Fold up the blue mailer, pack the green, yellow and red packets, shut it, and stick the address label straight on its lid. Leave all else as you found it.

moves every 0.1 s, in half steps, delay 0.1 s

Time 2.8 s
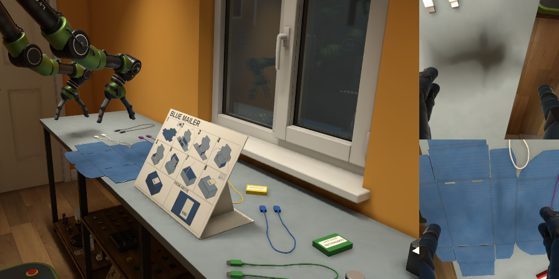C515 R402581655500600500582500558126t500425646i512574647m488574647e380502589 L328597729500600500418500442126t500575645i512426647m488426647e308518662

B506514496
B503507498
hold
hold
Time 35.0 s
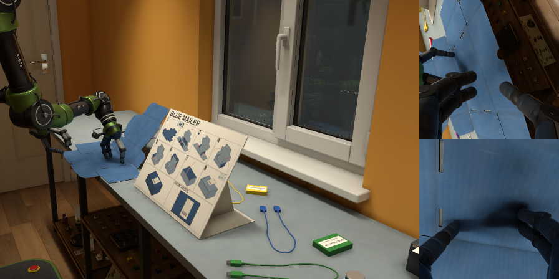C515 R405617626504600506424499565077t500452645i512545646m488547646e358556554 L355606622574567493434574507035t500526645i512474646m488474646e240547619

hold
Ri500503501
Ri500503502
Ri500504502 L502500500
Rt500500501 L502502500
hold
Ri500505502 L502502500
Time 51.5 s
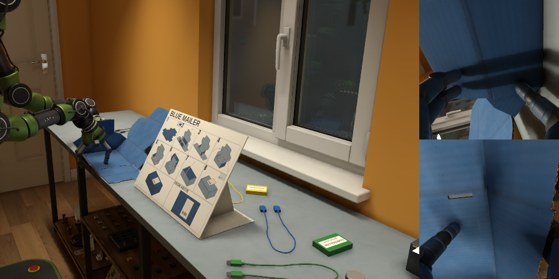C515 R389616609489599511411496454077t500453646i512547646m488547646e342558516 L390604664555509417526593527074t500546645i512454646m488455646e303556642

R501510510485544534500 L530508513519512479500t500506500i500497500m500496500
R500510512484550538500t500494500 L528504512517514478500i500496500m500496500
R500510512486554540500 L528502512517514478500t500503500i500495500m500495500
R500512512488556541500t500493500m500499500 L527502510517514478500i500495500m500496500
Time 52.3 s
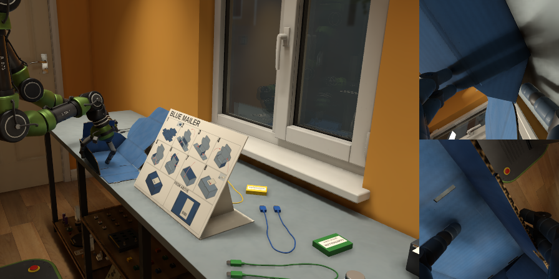C515 R390613615468594515405467501076t500454645i512547646m488547646e349560531 L398605667542509410552579532088t500552645i512444646m488449646e314550653

R496518497495524521500m500498501 L505496481493528481500
Rt500491501 L491492480503518478500t500496500m500505500
Rt500490501 L481490481512510475500t500499500i500505500
Rt500489501m500497500 L475490480516504476500i500505500m500505500
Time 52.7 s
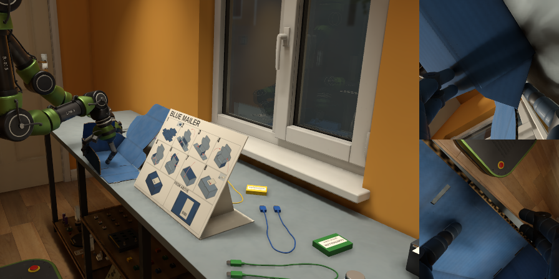C515 R390613616465592517407463510076t500454645i512547646m488548647e350560533 L398604665530504405564573523083t500551645i512448647m488453646e319546658

L465490475515498478500t500501500i500505500
Rt500489500 L464492468520492485500i500505500
L473494466535488495500i500506500
Rt500489500 L485496465552486506500t500488500i500508500m500507500
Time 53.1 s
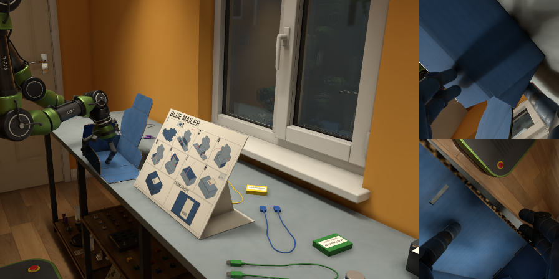C515 R390613616465592517408463510077t500453646i512547646m488547647e350560533 L393603661534514407569563535082t500553645i512451646m488455646e310553648

Rm500497499 L495502467565484510500t500473498i500518500m500518498
Rt500489500 L502506470569482510500t500473498i500518500m500518498
L504506476562482505500t500478497i500519499m500515498
Rt500488500 L505508481550484501500t500480496i500521498m500513498
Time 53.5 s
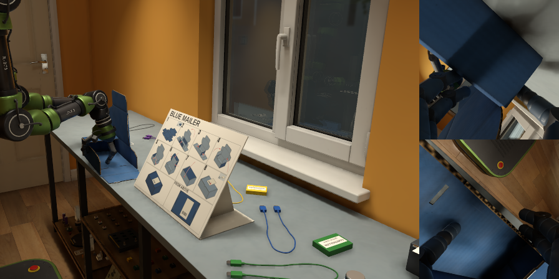C515 R390613616465592517407463510077t500453646i512547646m488547646e350560533 L393604658538543418563552557055t500538645i512459646m488472645e299558634

L502508484542488500500t500480496i500521497m500511498
L502510486537488497500t500488498i500511499m500505499
L500510488535490495500t500500501i500497500m500496500
Rt500487499 L500512488533490493500t500502501i500494501m500495501
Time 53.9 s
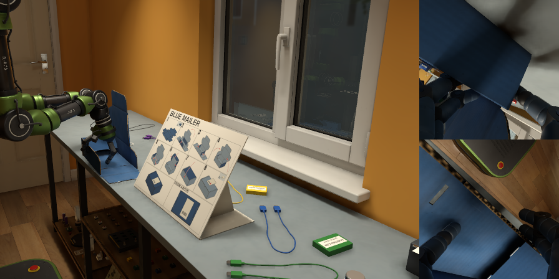C515 R390613615465592517407463510077t500453646i512547646m488547646e350560533 L394606657544559432559538571041t500533644i512469645m488480643e293559628

L499514490533490493500t500504501i500492501m500494501
L501514492529490492500
Rt500487500m500497500
L502506498
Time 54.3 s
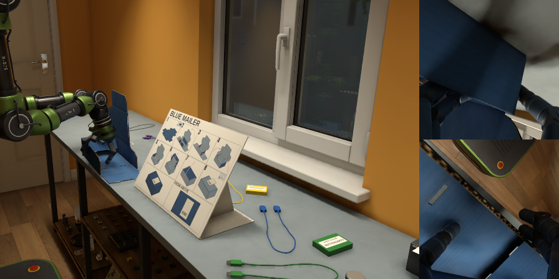C515 R390613615465592517408463510077t500453645i512547646m488547646e350560533 L394608656549567444557525579051t500536645i512461646m488475644e288560623

Lt500499500
L500504498504498499500
L500502498
Rt500487500 Li500502500
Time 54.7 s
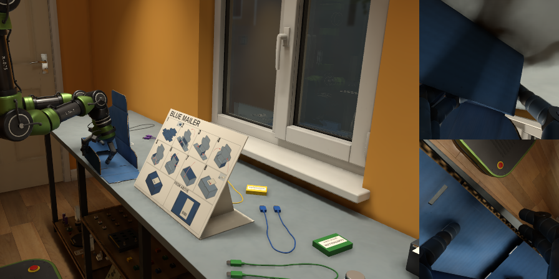C515 R390613615465592517408463510077t500452645i512547646m488547646e350560533 L394608656550567445556523580051t500536645i512460646m488475644e287560622

Rm500497501
L502502498506496503500t500502500i500501500m500498501
L501504504512484514500i500501500
Rm500498500 L502506510521472523500t500504500i500498500m500496500
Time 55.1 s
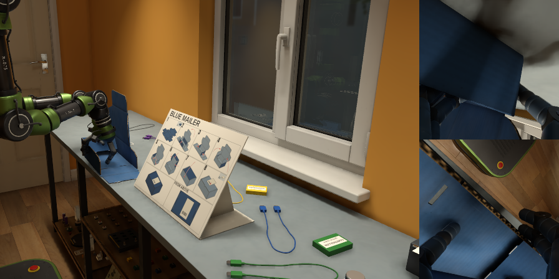C515 R390612615465592517408463510077t500452645i512547646m488546647e350560533 L394609656550569447554523581053t500537645i512459646m488474645e287560622

L506506515528462528500i500498500
L504506515530456533500t500499500i500502500m500501500
Rt500487500 L495504507528452541500m500502500
R493524491 L486500502524452544500t500495501i500501501m500496502
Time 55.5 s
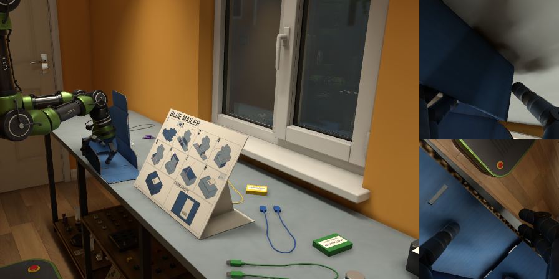C515 R390612615465592517408463510077t500452646i512547646m488546647e350560533 L394611659546582466532520592056t500538645i512457646m488472645e286560622

L482498497518458539500t500494499i500506500m500501501
L481502493511466532500t500481496i500516499m500511498
Rm500499499 L483504491504474527500t500470489i500527495m500523493
L485504490500478524500m500521493
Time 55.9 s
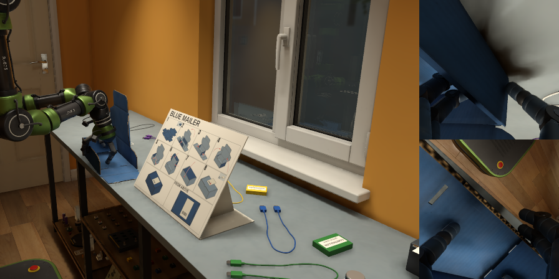C515 R390612615465592517408463510077t500452646i512547646m488546647e350560533 L391611658534592481509517598032t500522642i512466646m488481644e289560623

L487502490498480524500t500484493i500518496m500512496
Rm500499500 L488502486496474524500t500493498i500506499m500501500
L484506484492460529500t500489498i500511498m500507500
Rm500499500 L485510482485442534500i500509498
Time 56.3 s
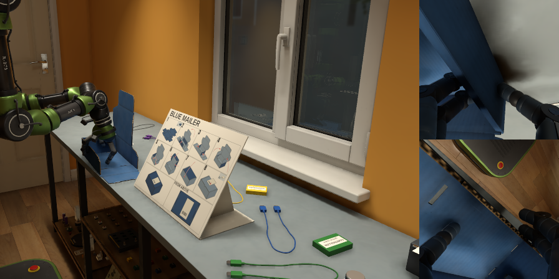C515 R390612615465592517408463511077t500452646i512547646m488547646e350560533 L389611657525595484492519598020t500518641i512476645m488487642e294559624

L485514482480430539500i500507499
L486516484488430541500t500485496i500506499m500510498
Rt500486499 L494518485520448543500t500487496i500502500
L500518486544470545500t500489497i500499501m500511497
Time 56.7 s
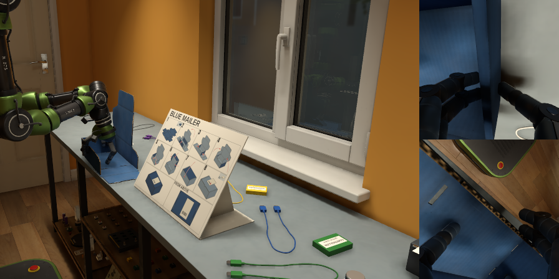C515 R390612615465592517408463511078t500452646i512547646m488547646e350560533 L388612656510599489453514587017t500518642i512482644m488485644e305558627

L502518488543488535500t500492498i500495502m500509498
Lt500489496i500504499m500511497
L496516497t500481492i500510497m500515496
Lt500479491i500512496m500516496
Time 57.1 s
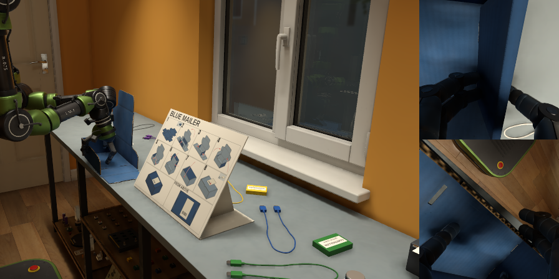C515 R390612615465592517408463510078t500452645i512547646m488547646e350560533 L388612656499600505450495587018t500520643i512483644m488485643e312556626

L494516501i500508497
Lt500473487i500511496m500521493
L492516501t500471484i500514494m500524491
L492516503t500470484
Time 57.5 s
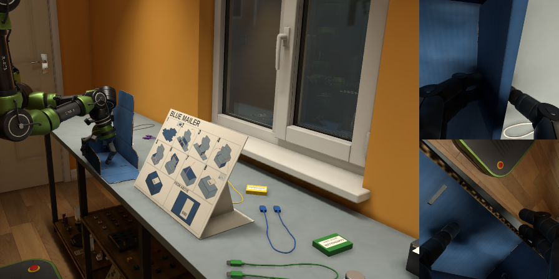C515 R390612615465592517408463510078t500452645i512547646m488547646e350560533 L388612656499600505450495587017t500519643i512484644m488485644e312556626

Rm500498501
Lm500525490
L492516503
L491514505
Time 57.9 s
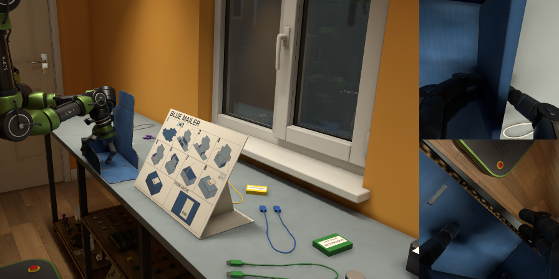C515 R390612615465592517408463510078t500452645i512547646m488547647e350560533 L388612656500600505450496587016t500518643i512484644m488485644e312556626

hold
Rm500498500
L491514505
Rt500487500
L491514507501498506500
Rm500498499
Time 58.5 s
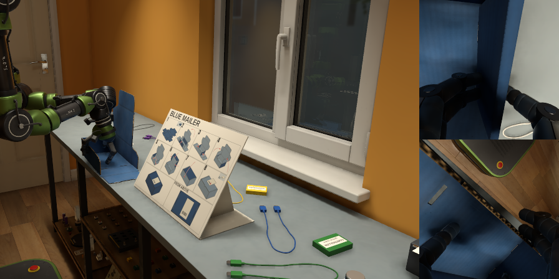C515 R390612615465592517408463510078t500452645i512547646m488547647e350560533 L388612656500600504450496587016t500517643i512483644m488484644e312556626

L489514506t500473485i500515494m500527489
hold
hold
Li500516493m500526490
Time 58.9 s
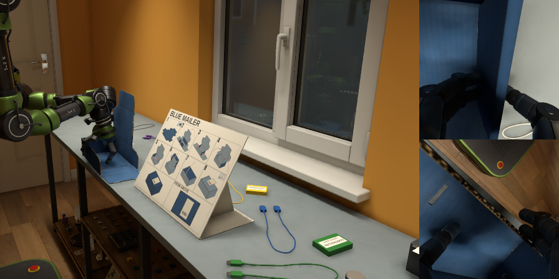C515 R390612615465592517408463510078t500452645i512547646m488547646e350560533 L388612656499600504450496587016t500516643i512483644m488483644e312556626

Rt500486499
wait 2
Lt500482492i500511496m500518495
Rm500497500 Lt500496498i500503499m500505499
Lt500501500i500499500m500499500
Lt500502500i500498500m500499500
L494514501t500502500
L499512490i500501500
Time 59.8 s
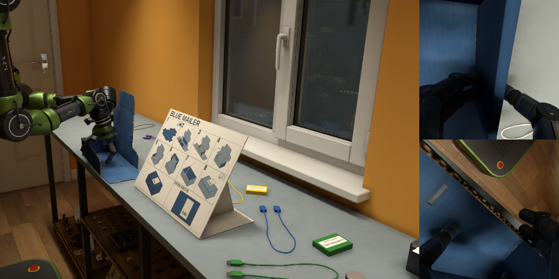C515 R390612615465592517408463510078t500452645i512547646m488547646e350560533 L387613657498600505450495586021t500517643i512479644m488479644e312556626

L505510482t500504502i500497502m500496502
Lt500498500i500501501m500501501
Rm500497501 L503504492500500500500t500488497i500508499m500507499
Lt500478490i500516495m500516495
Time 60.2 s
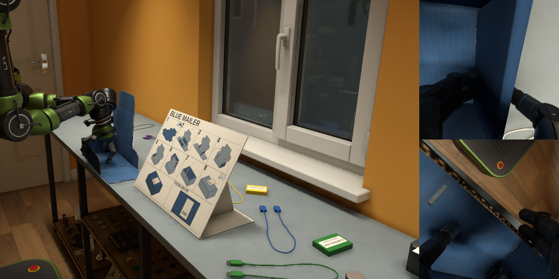C515 R390612615465592517408463511078t500452645i512547646m488547646e350560533 L387614655497600505450494586026t500521644i512477645m488477645e313556626

Lt500472486i500519493m500519493
Rm500498500 L500502498t500474487i500516494
Rt500487500 L502500498t500476489i500514495m500514495
Lt500480492i500509498m500509498
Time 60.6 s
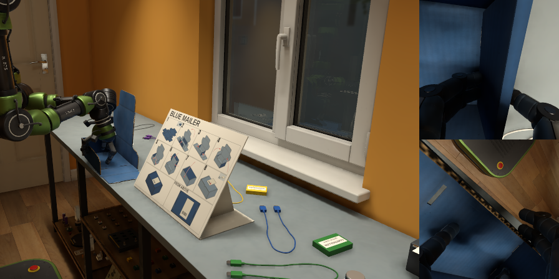C515 R390612615465592517408463511078t500451645i512547646m488546647e350560533 L386614656497600506449494586012t500515642i512486643m488486643e312556626

Li500504499
L503498492t500487495i500499501m500500501
Rt500488500 L503498494t500490496i500497501m500497501
Rm500499500 Lt500495498i500493502m500494502
